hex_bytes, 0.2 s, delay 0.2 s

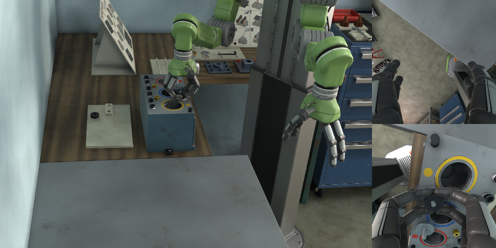R 31 861 1637, -1 100 0, -92 -1 -40, 4, tips 19 -11 129, 18 9 130, -18 9 130, -18 -9 130. L 369 726 1147, 0 100 0, -68 0 74, 126, tips 18 74 147, 18 -74 147, -18 -74 147, -18 74 147. Base. Camera 1017, 3 51 86, 100 -6 0

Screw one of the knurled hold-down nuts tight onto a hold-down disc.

800800800810806826FFF800800800800800800800800800800800800800800800800800800000800800800800800800800800800800800800800800800
